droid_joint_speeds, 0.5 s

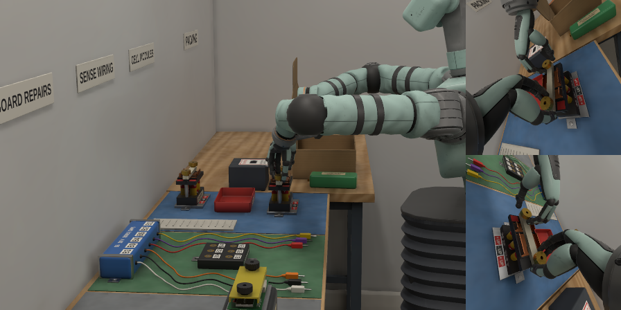R joints 94 48 -79 100 91 -57 42, 542 -14 103, -1 -2 -100, 63 78 -2, 25, tips 13 22 105, 20 60 105, 5 59 105. L joints 90 63 -78 114 85 -58 50, 514 90 104, 0 1 -100, -71 70 1, 30, tips 12 -18 105, 20 -61 105, 6 -61 105. Torso joints 188. Base. Camera -158 1972 588, 39 -90 -21, -92 -39 -2

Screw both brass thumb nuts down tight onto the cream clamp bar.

[-0.14, -0.52, 0.46, -1.14, 1.76, -1.33, -2.70, 0.75, -0.001, 0.004, 0.000, 0.000, -0.008, 0.000, 0.002, -0.008, 0.000, 0.46, -0.52, -0.39, -0.04, 0.36, -1.64, 3.17, 0.74, 0.000, -0.010, 0.000, 0.000, 0.010, 0.001, 0.000, 0.010, 0.000, 0.000, 0.000, 0.000, 0.000]
